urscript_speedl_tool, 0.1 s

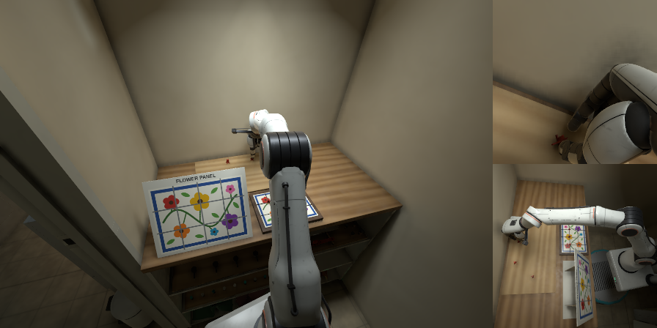R 34 600 860, 0 100 0, -2 0 100, 6, tips 21 47 176, 22 86 179, 9 62 105, -14 57 93, -30 55 84. Base. Camera 1517, 0 62 78, 100 0 0

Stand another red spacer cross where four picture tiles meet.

speedl(in_tool([-0.001, -0.002, 0.037, 0.00, 0.00, 0.00]), a=5)
rq_move(245)
set_thumb([0.000, 0.000, 0.000])
set_index([0.000, 0.000, 0.000])
set_middle([0.000, 0.000, 0.000])
set_ring([0.000, 0.000, 0.000])
set_little([0.000, 0.000, 0.000])
set_base([0.000, 0.000, 0.00])
